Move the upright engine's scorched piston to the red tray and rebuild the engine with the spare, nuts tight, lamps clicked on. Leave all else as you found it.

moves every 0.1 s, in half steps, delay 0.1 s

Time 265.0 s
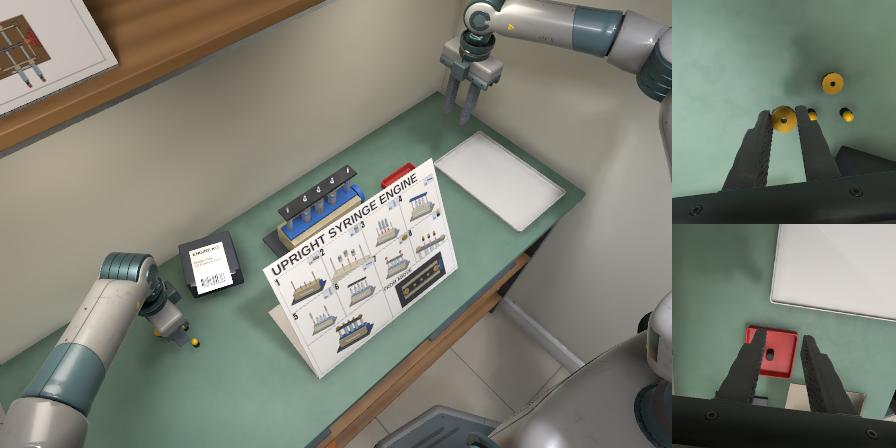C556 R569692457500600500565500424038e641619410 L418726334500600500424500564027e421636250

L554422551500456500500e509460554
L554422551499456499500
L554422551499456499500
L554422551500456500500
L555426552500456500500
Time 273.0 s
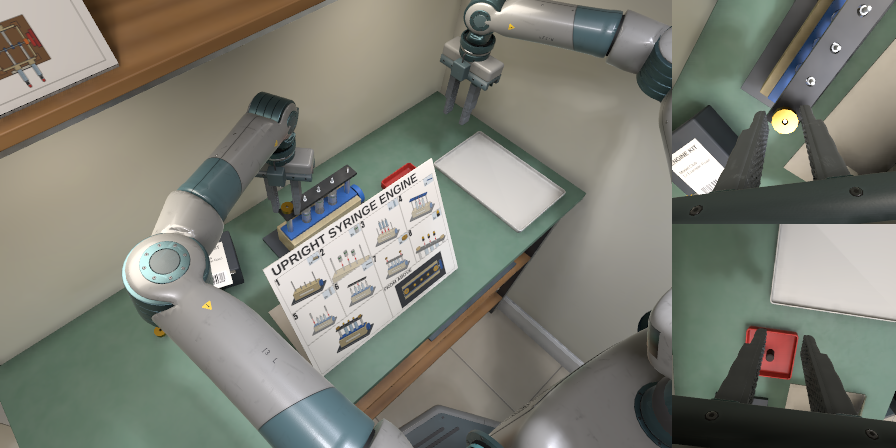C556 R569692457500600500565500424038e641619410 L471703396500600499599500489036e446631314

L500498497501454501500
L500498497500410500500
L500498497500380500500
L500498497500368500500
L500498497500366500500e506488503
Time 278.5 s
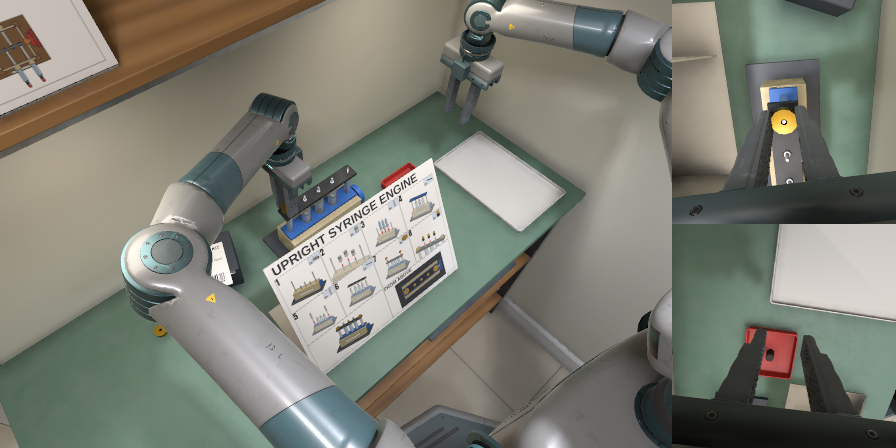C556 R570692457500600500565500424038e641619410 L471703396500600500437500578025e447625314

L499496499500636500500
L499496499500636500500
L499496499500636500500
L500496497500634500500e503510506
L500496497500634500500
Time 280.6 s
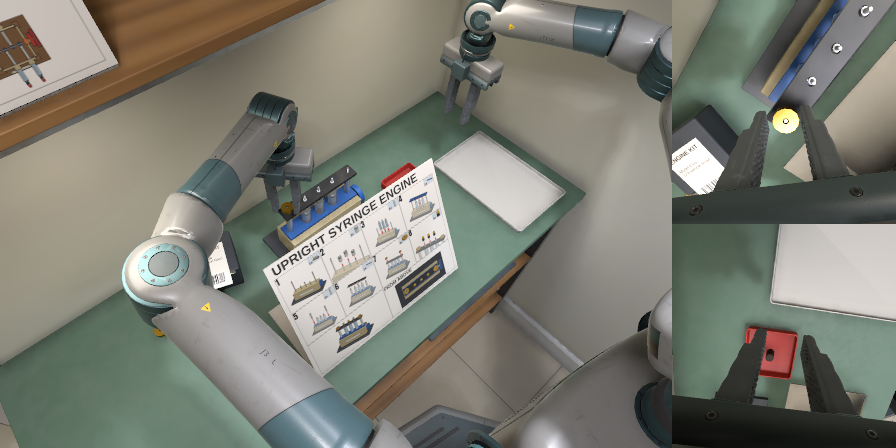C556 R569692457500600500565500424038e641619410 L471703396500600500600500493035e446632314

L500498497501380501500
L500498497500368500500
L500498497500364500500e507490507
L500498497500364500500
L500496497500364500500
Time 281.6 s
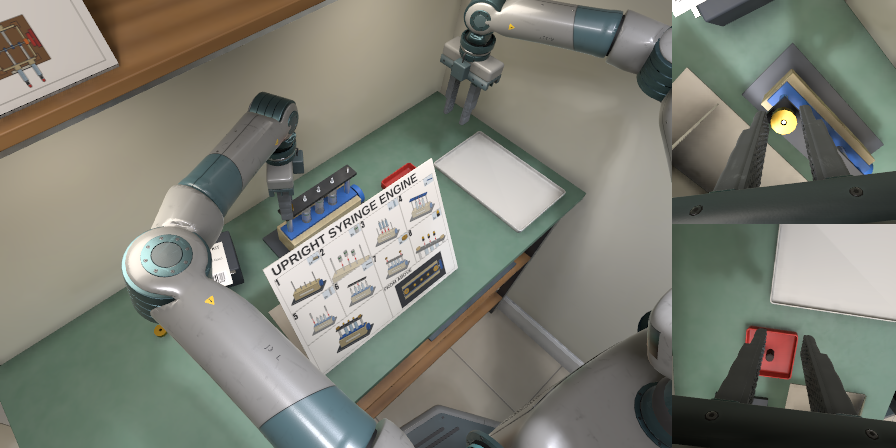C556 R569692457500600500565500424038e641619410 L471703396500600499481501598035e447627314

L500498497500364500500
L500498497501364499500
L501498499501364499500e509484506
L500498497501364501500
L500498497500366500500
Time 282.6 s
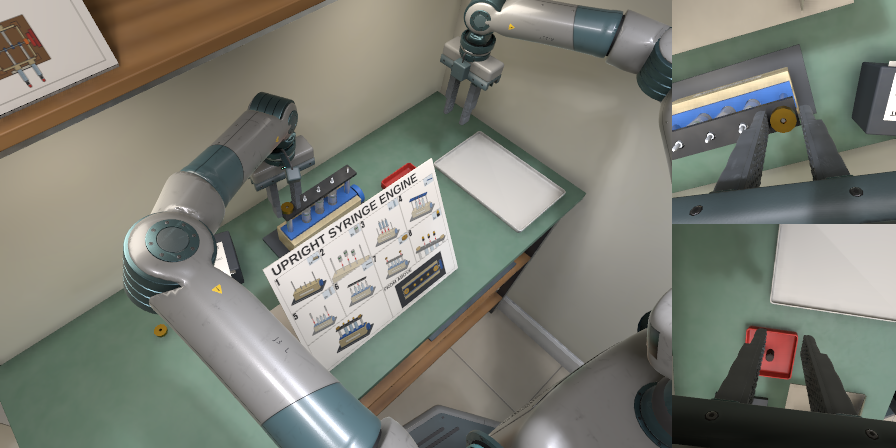C556 R569692457500600500565500424038e641619410 L471703396500600500422500437035e449620315

L500496497500364500500e514480508
L500498497500366500500
L500498497500366500500
L500498497500366500500
L501498496500364500500
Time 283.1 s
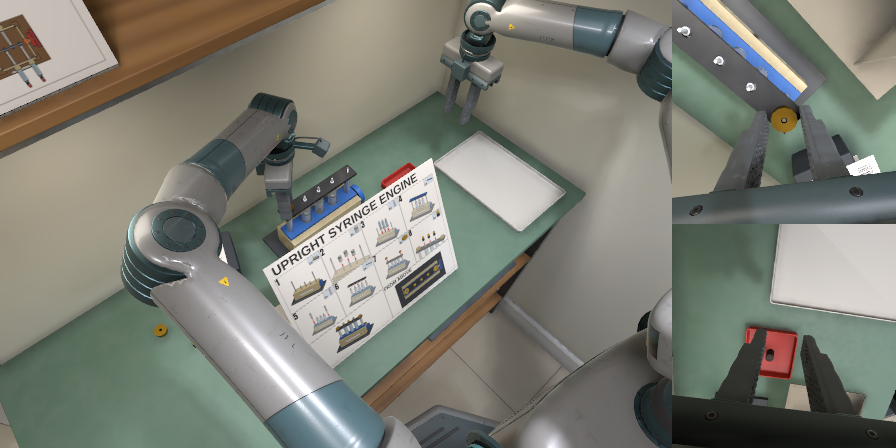C556 R570692457500600500565500424038e641619410 L471703396500600500513500401035e451615315

L500498497499372501500
L500498497500410500500
L500498497500454500500
hold
L500498497500498500465
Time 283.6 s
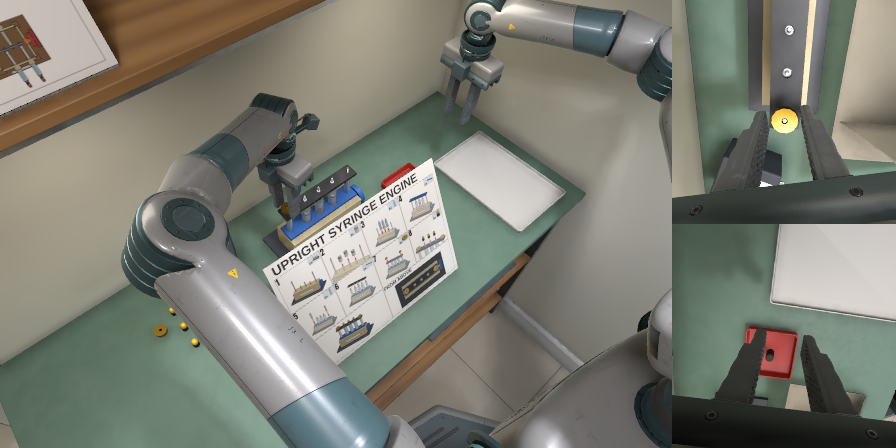C556 R570692457500600500565500424038e641619410 L471703396500600500581500441035e453611315

hold
hold
hold
L499498499500508500500
L499498499500546500500
L499498499500588500500
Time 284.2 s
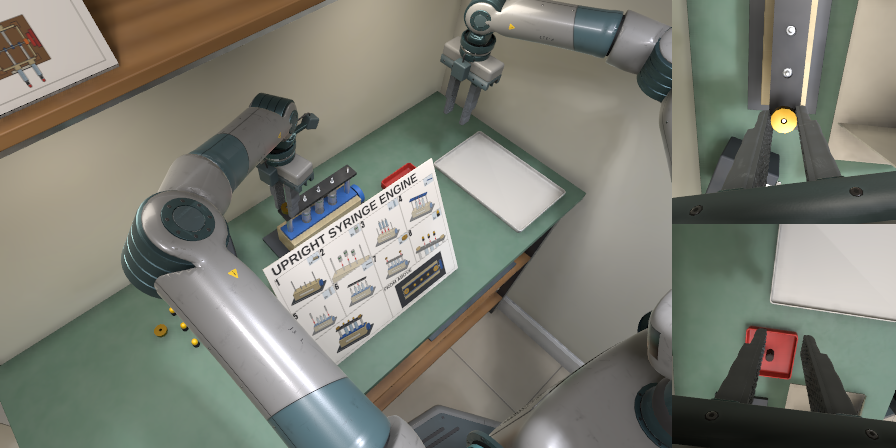C556 R570692457500600500565500424038e641619410 L471703396500600500579500438027e453611316

L499498499500620500500e494522503
L499498499500632500500
L500498497500636500500
L500498497500636500500
L500498497500636500500
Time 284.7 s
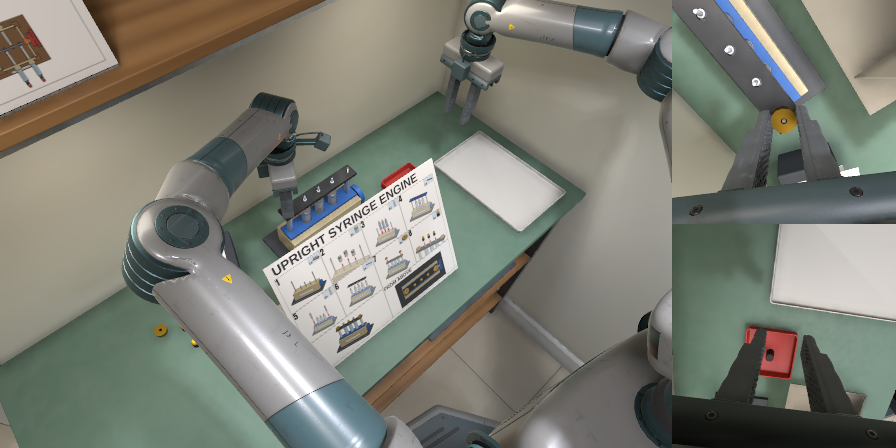C556 R570692457500600500565500424038e641619410 L471703396500600500511500401027e451615315

L500498497500636500500
L500498497500636500500
L500498497500636500500
L500498497500634500500e497520503
L500498497500634500500
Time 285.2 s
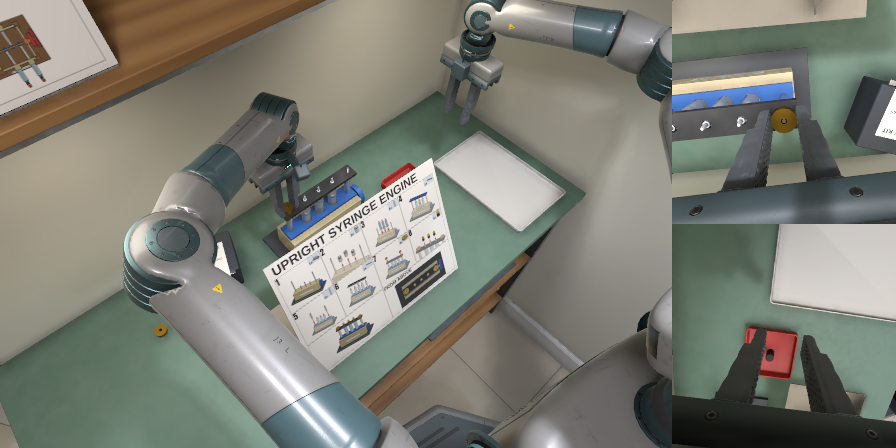C556 R570692457500600500565500424038e641619410 L471703396500600500414500448027e448621314

L500498497500636500500
L499498496500636500500
L499498496500636500500
L499498496500634500500
L499498496500636500500e501514507
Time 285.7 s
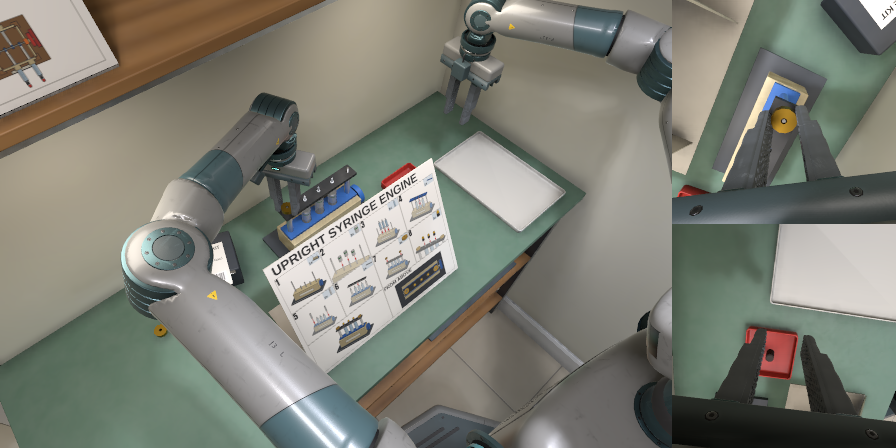C556 R570692457500600500565500424038e641619410 L471703396500600500412500547027e447625314

L497498497500636500500
L497498497500636500500
L497496497499634501500
L497496497499634501500
L497496497499636501500
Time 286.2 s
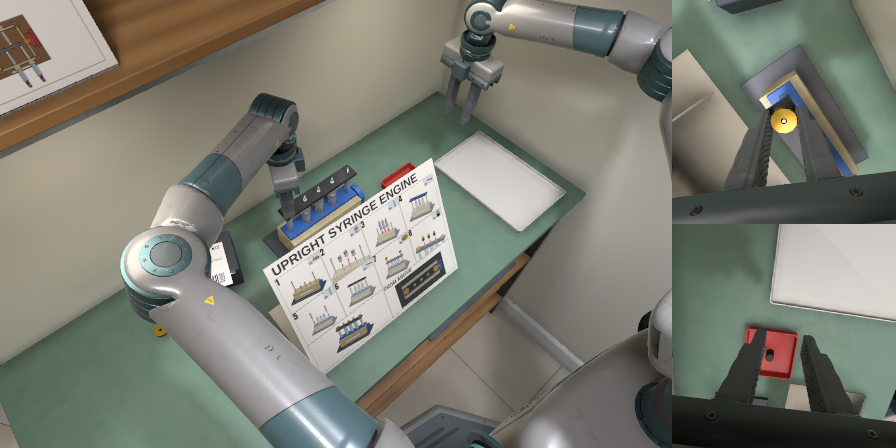C556 R570692457500600500565500424038e641619410 L471703396500600500494500600027e446628314

L497496497500636500500
L497496497500636500500e503510506
L497496497500634500500
L499496499500634500500
L499496499500634500500
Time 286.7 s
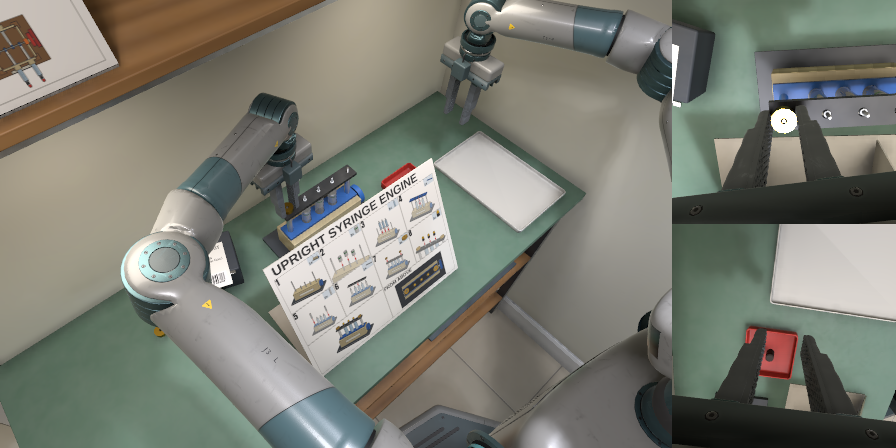C556 R570692457500600500565500424038e641619410 L471703396500600500582500557027e446630314

L499496499500628500500
L499496499501590501500
L499496499501546501500
hold
hold
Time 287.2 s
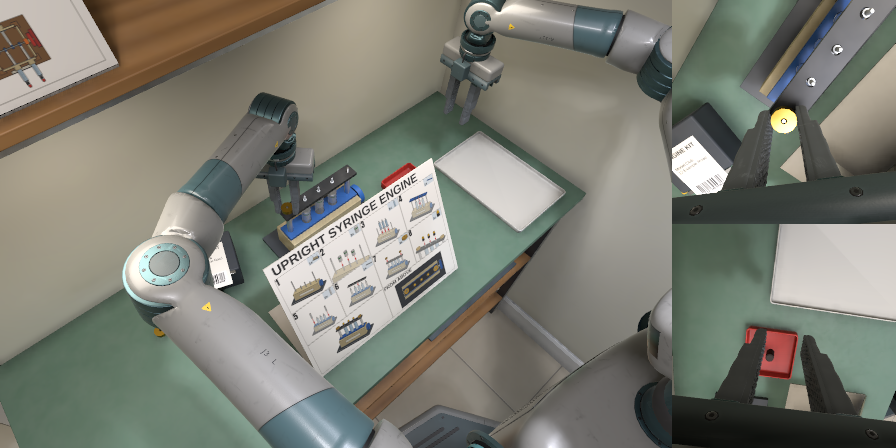C556 R569692457500600500565500424038e641619410 L471703396500600500600500491027e446632314

hold
L499496499501500501510
L499496499501500501508
hold
hold
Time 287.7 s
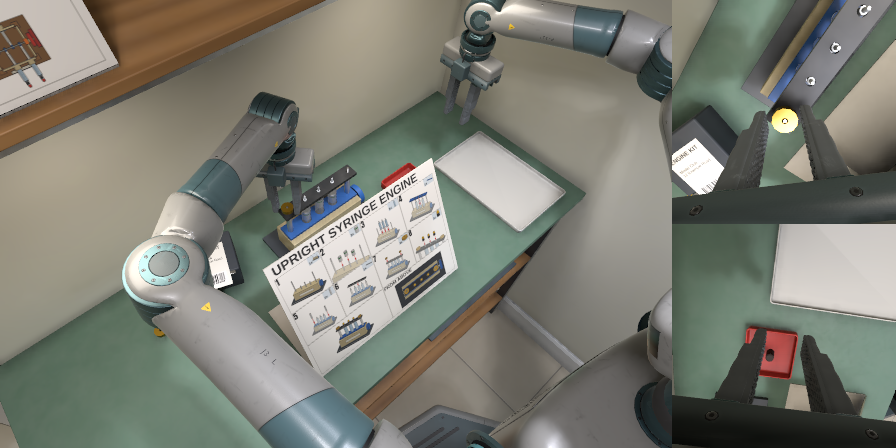C556 R569692457500600500565500424038e641619410 L471703396500600500599500489035e446632314

L500498497500492500500
L500498497500454500500
L500498497500410500500e507492507
L500500497500380500500
L501498499500368500500
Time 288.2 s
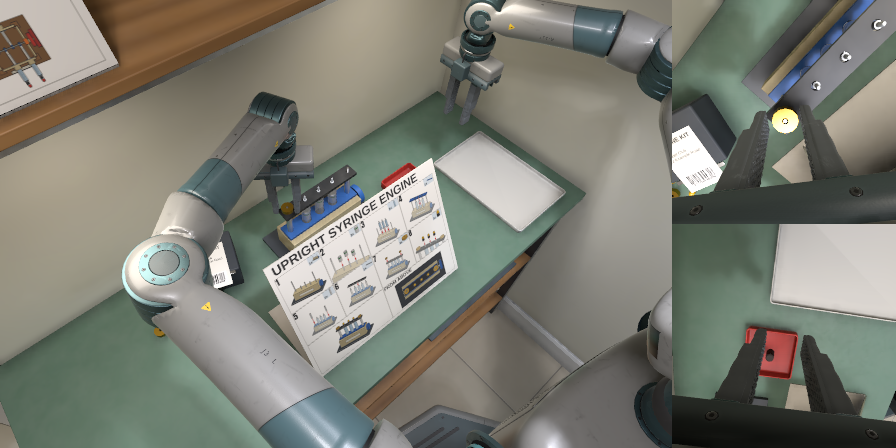C556 R569692457500600500565500424038e641619410 L471703396500600500598500522035e446630314

L500498497500366500500
L500496497501364499500
L500498497503364500500e504490504
L500498497500364500500
L501498496500364500500
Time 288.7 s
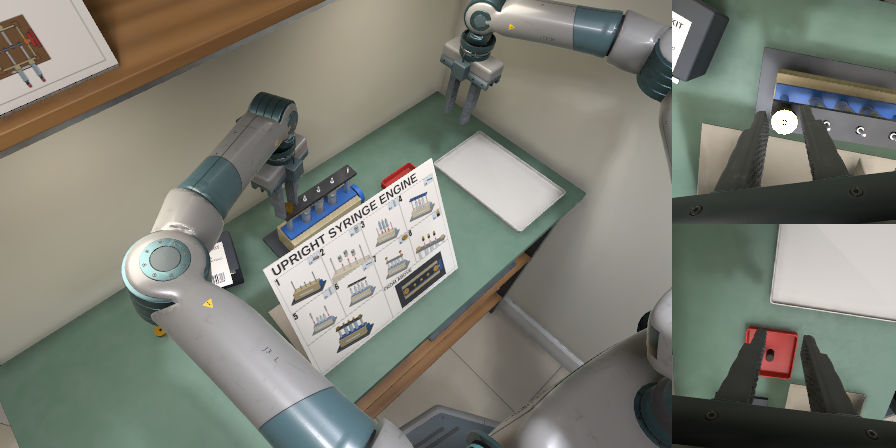C556 R569692457500600500565500424038e641619410 L471703396500600500532500595035e446628314

L500498497500366500500
L501498499500366500500
L500498497500364500500e509486506
L500498497501364501500
L500496497501364501500
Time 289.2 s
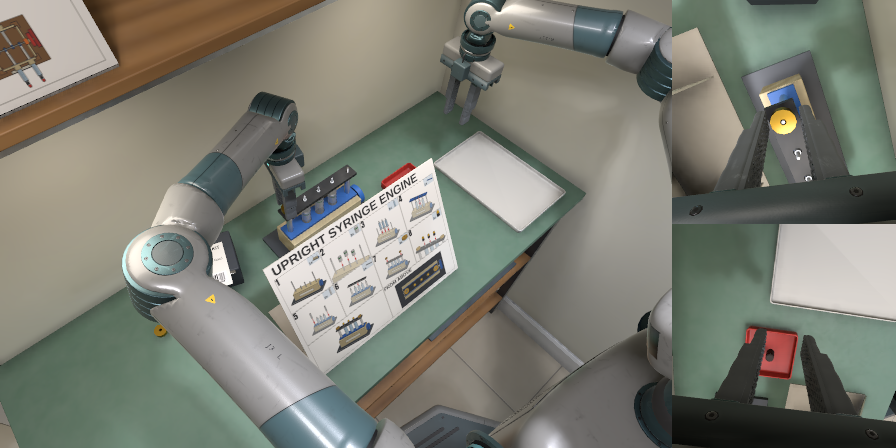C556 R569692457500600500565500424038e641619410 L471703396500600499444501583035e447626314

L503498497501366501500
L500498497501366499500
L500498497500366500500
L500498497500364500500e510486507
L501498499500364500500
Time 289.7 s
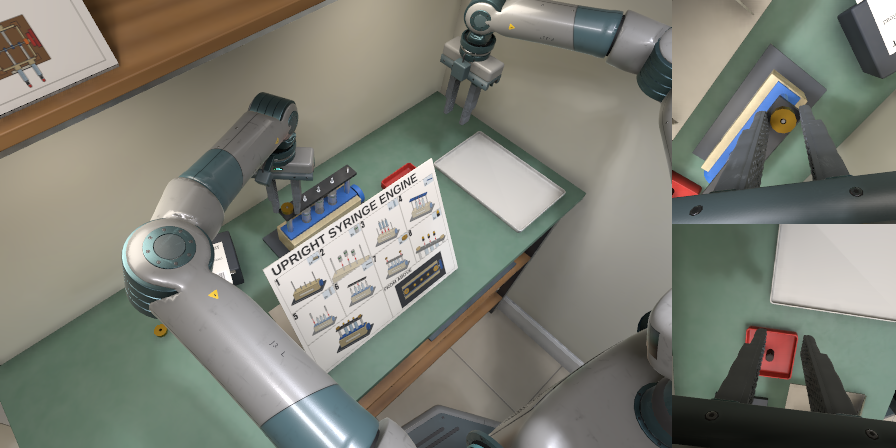C556 R569692457500600500565500424038e641619410 L471703396500600500401500484035e448622315

L500498497501364501500
L500498497501364501500
L500498497500364500500e513482507
L500498497500364500500
L500496497500364500500
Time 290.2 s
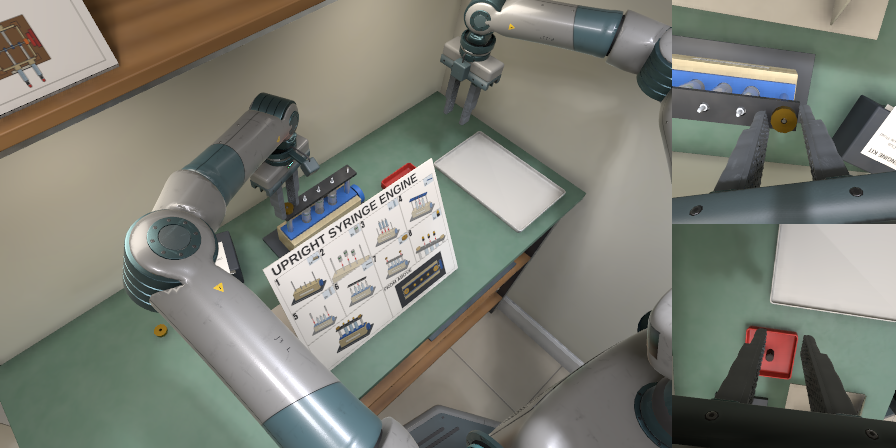C556 R569692457500600500565500424038e641619410 L471703396500600500463500407035e450617315

L500498497500366500500
L500496497500366500500
L500498497500366500500
L500498497500372500500
L500498497500410500500
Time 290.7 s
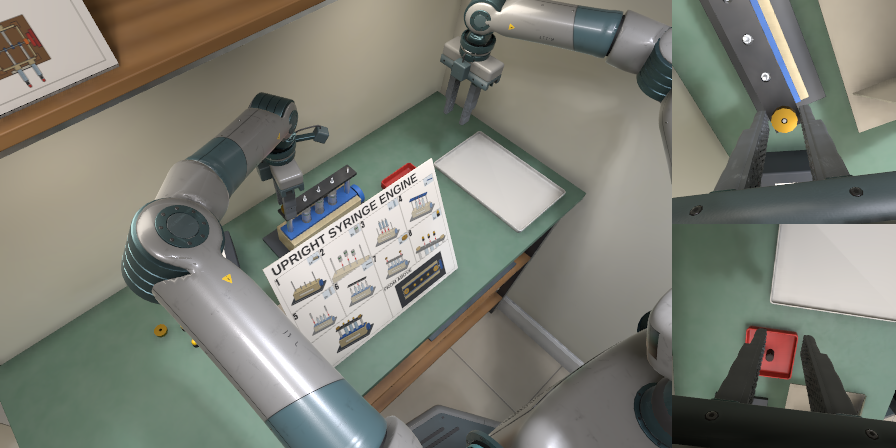C556 R570692457500600500565500424038e641619410 L471703396500600500552500414035e452613315

L500498497500454500500
hold
L500498497500496500465
hold
hold
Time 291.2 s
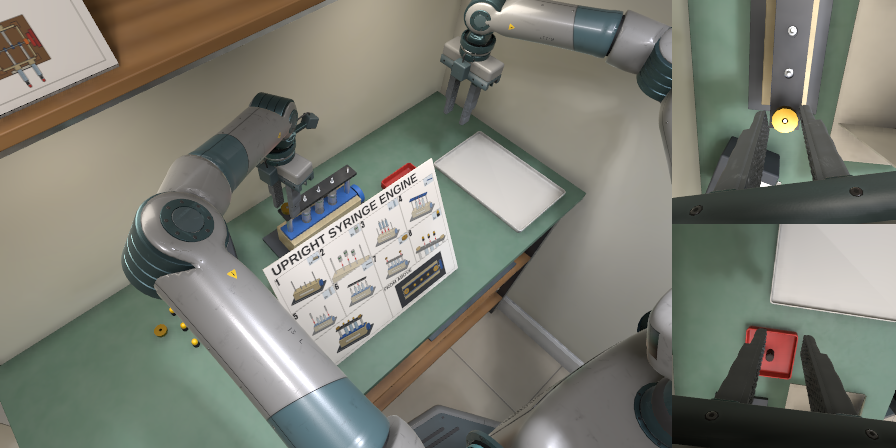C556 R570692457500600500565500424038e641619410 L471703396500600500581499441027e453611316

hold
L499498499501508501500
L499498499501546501500e500510506
L499498499501590501500
L499498499501622501500
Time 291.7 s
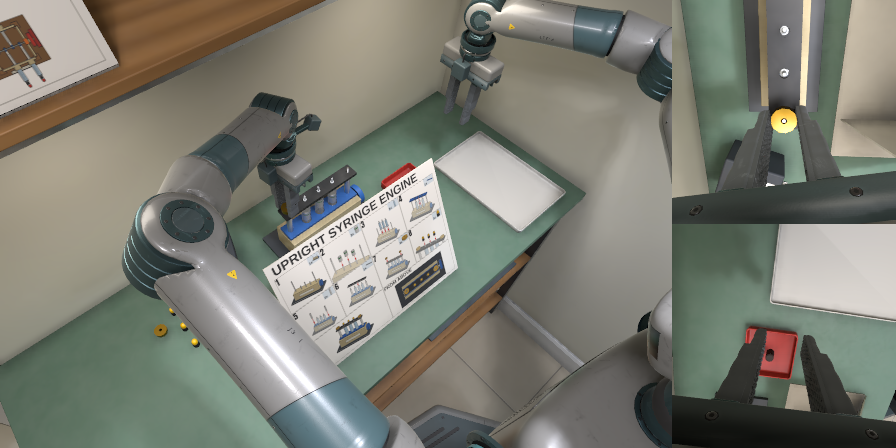C556 R570692457500600500565500424038e641619410 L471703396500600500572499430027e453612316

L499498499500632500500
L499498499500634500500
L500498497501634499500
L500498497501636499500e493522501
L500498497500636500500
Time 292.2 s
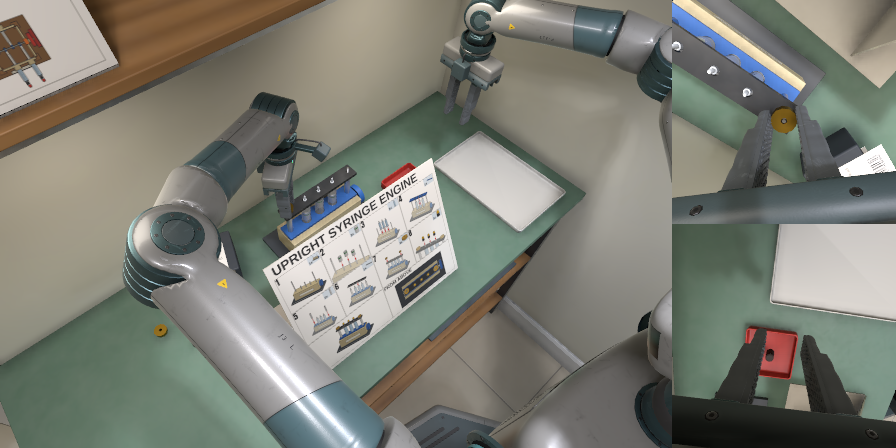C556 R570692457500600500565500424038e641619410 L471703396500600500470500405027e450618315

L500498497500636500500
L500498497500636500500
L500498497500636500500
L500498497500636500500
L500498497500634500500
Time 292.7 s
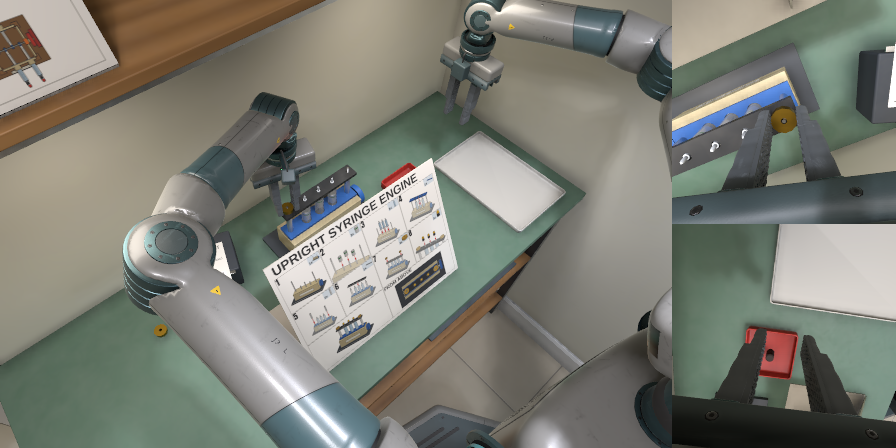C556 R570692457500600500565500424038e641619410 L471703396500600500406500467027e448621315

L500498497500634500500e500518506
L500498497500636500500
L499498499500636500500
L499498499500636500500
L497498497500636500500
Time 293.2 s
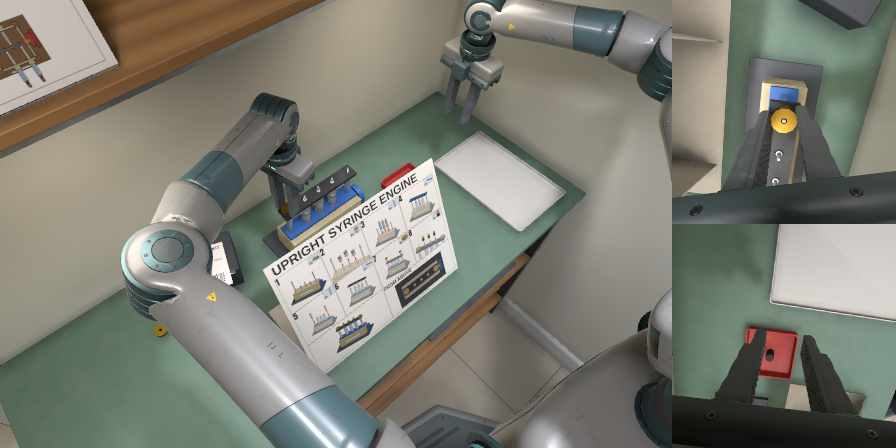C556 R570692457500600500565500424038e641619410 L471703396500600500423500564027e447625314

L497498497500636500500
L497498497500634500500e501512504
L499496499500634500500
L499496499500636500500
L499496499500636500500
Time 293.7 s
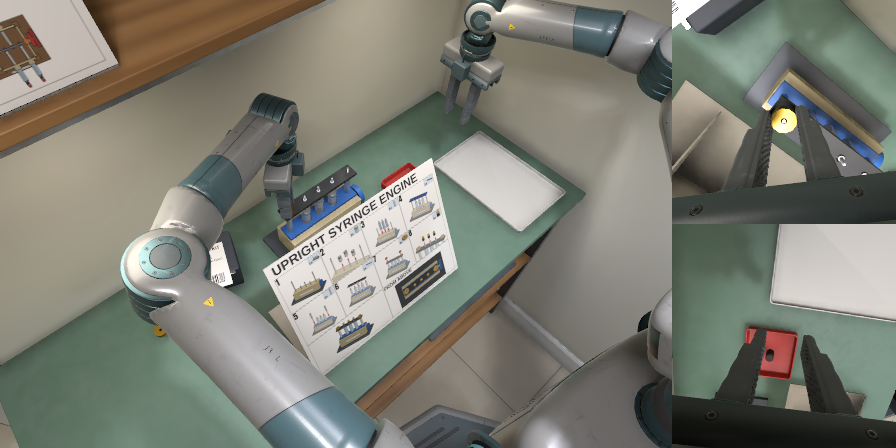C556 R570692457500600500565500424038e641619410 L471703396500600500514500599027e446628314

L499496499500636500500
L499496499499634501500
L499496499500634500500
L499496499500636500500e504510507
L499496499501628501500
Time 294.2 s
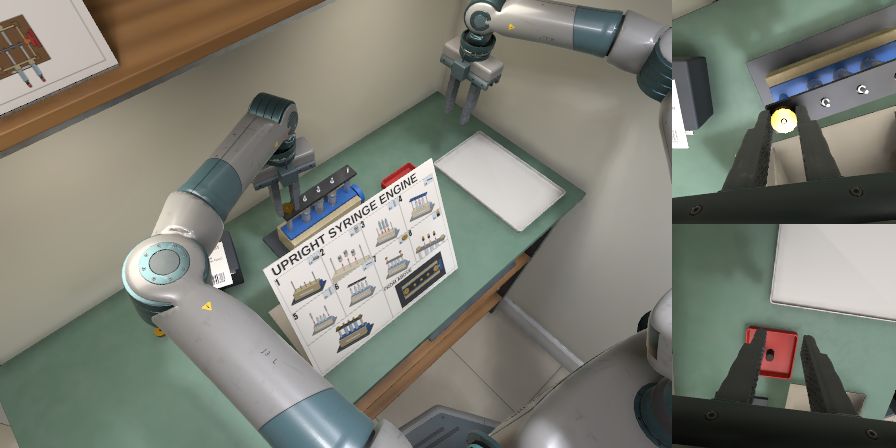C556 R569692457500600500565500424038e641619410 L471703396500600500592500539027e446631314

L499496499501590501500
L499496499501546501500
hold
hold
hold
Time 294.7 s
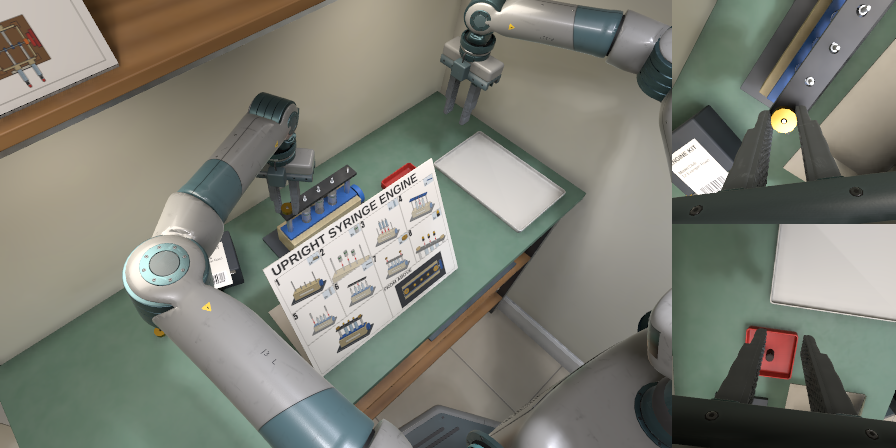C556 R570692457500600500565500424038e641619410 L471703396500600500599500489027e446632314

L499496499501500501510
L499496499501500501508
L500498497500492500500
L501500496500454500500
L500500497500410500500
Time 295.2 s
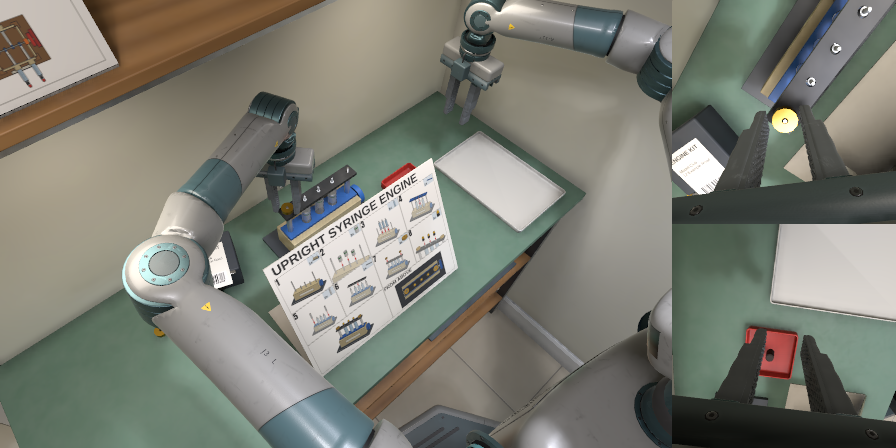C556 R569692457500600500565500424038e641619410 L471703396500600500600500497035e446632314

L500498497500378500500e507490507
L500498497500368500500
L500496497500366500500
L500498497501364501500
L501496499501364501500
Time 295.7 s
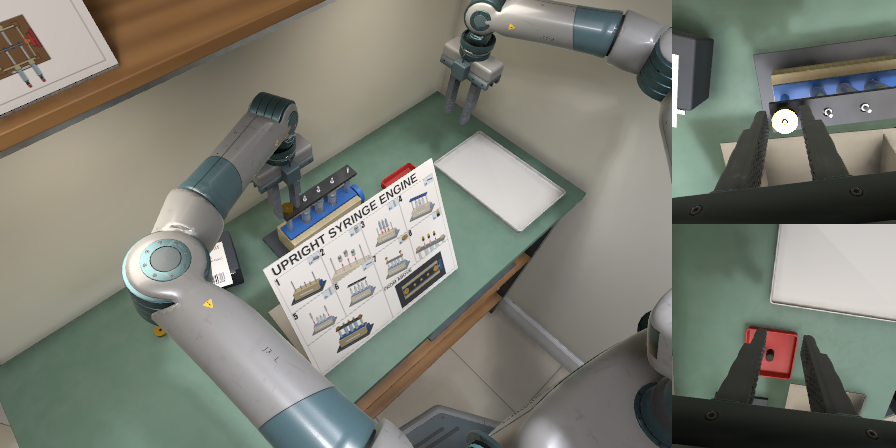C556 R570692457500600500565500424038e641619410 L471703396500600500559500580035e446629314

L503498497501364499500
L500498497501364499500e506490506
L499500496500364500500
L500498497500366500500
L500498497500366500500
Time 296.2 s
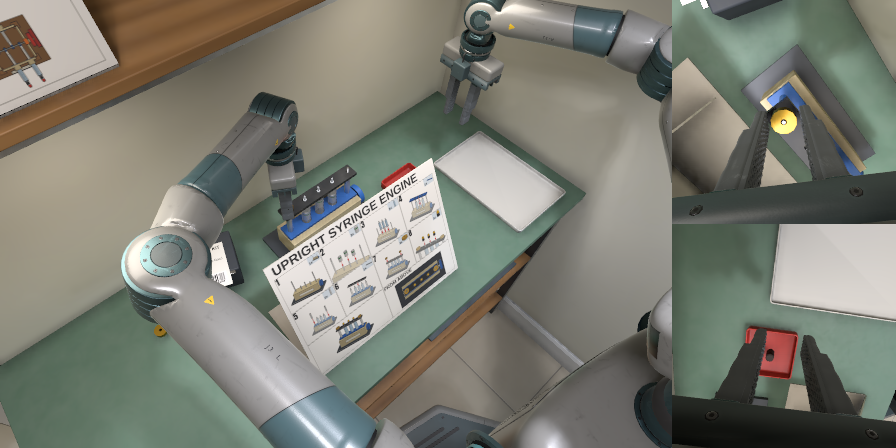C556 R569692457500600500565500424038e641619410 L471703396500600500471500596035e447627314

L501496499501366501500
L500498497501364501500e509484506
L500498497500364500500
L500498497501364499500
L500498497500364500500
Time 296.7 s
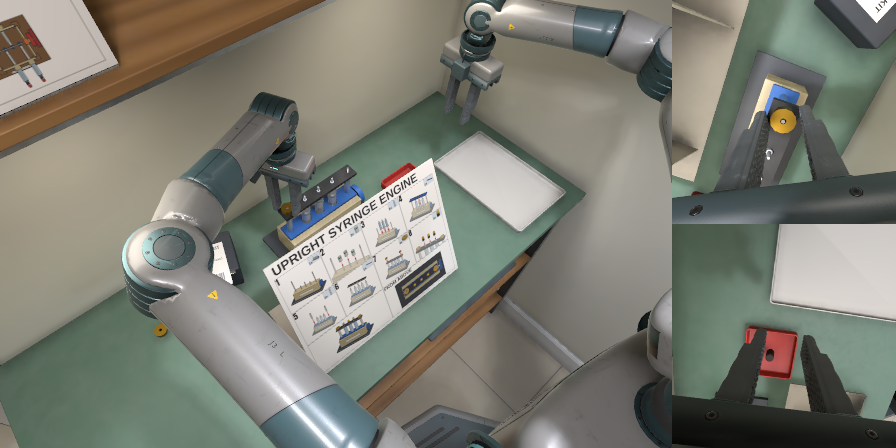C556 R570692457500600500565500424038e641619410 L471703396500600500401500515035e448623314

L501498496500366500500
L500498497500366500500
L500496497501364501500e511482508
L500498497501364501500
L500498497500364500500
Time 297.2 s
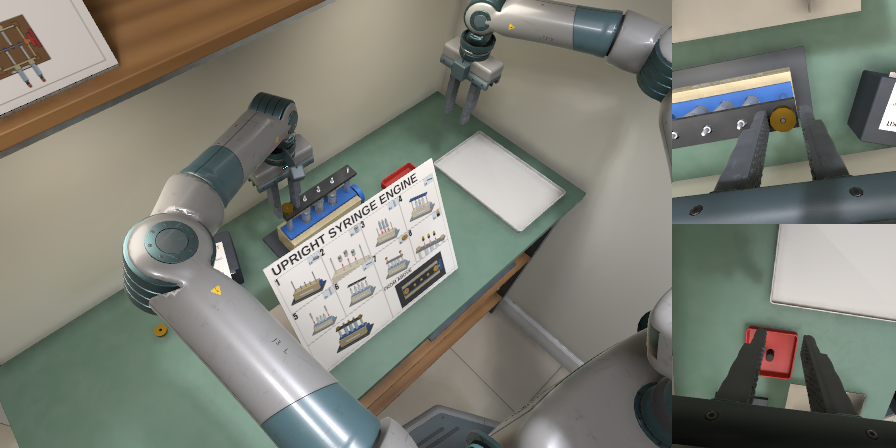C556 R569692457500600500565500424038e641619410 L471703396500600500436500423035e449619315

L500498497500364500500
L500496497500364500500
L500498497500366500500e516480510
L500498497500366500500
L500498497500366500500
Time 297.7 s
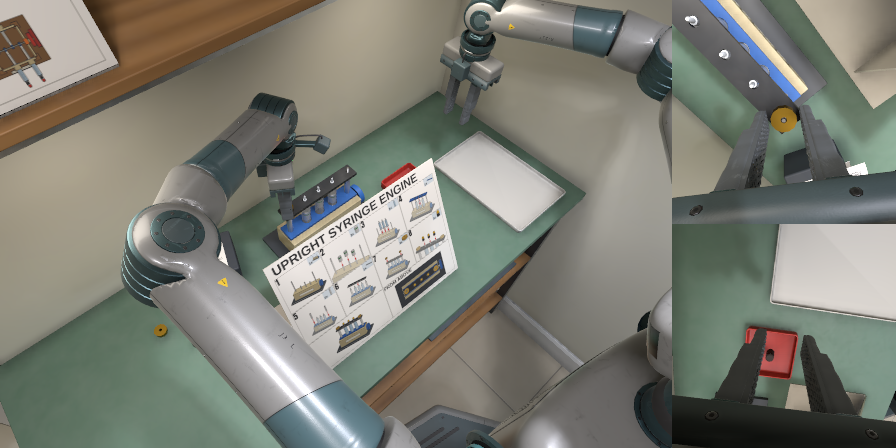C556 R569692457500600500565500424038e641619410 L471703396500600500523500403035e450616315

L500498497500372500500
L500498497500410500500
L500498497500454500500
hold
L500498497500496500466
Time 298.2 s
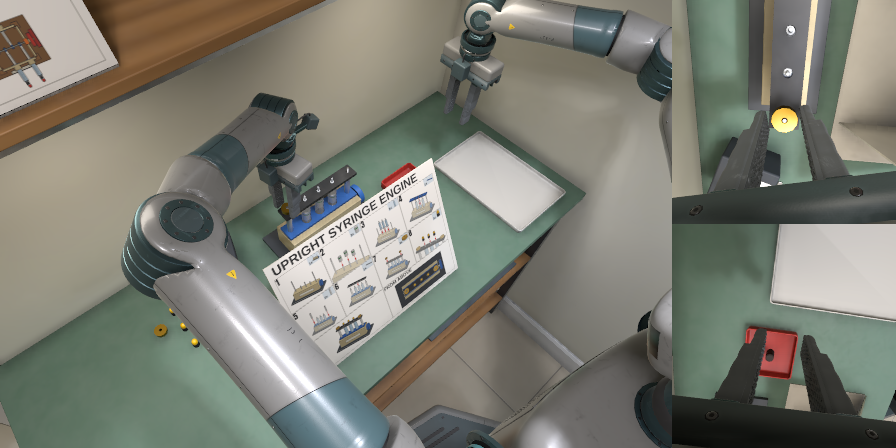C556 R570692457500600500565500424038e641619410 L471703396500600500581500441035e453611315

hold
hold
hold
L499498499501508501500
L499498499501546501500
L499498499500590500500
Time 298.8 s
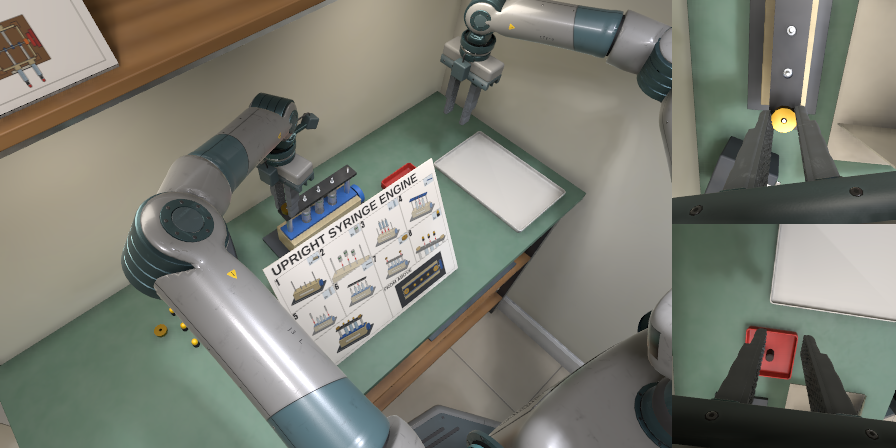C556 R570692457500600500565500424038e641619410 L471703396500600500579500439025e452612315

L499498499500622500500
L500498497500632500500
L500498497500636500500
L500498497500636500500e494524503
L500498497500636500500
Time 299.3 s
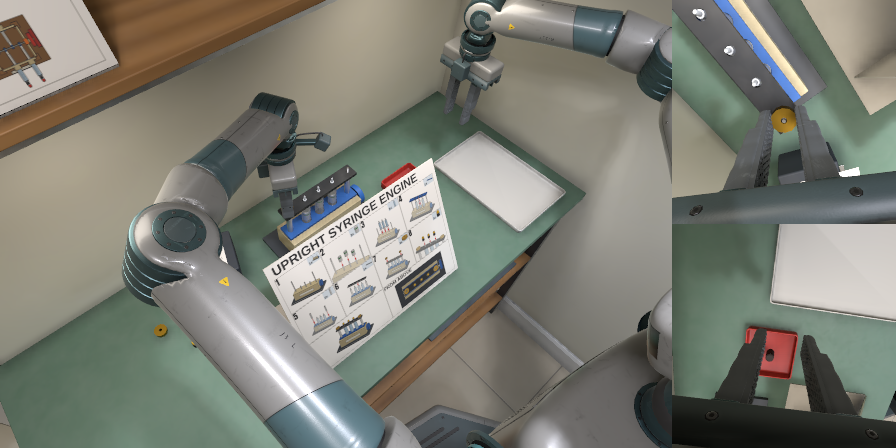C556 R569692457500600500565500424038e641619410 L471703396500600500500500400025e450617315

L500498497500636500500
L500496497500636500500
L500496497500634500500
L500496497500634500500
L500496497500636500500e499520504
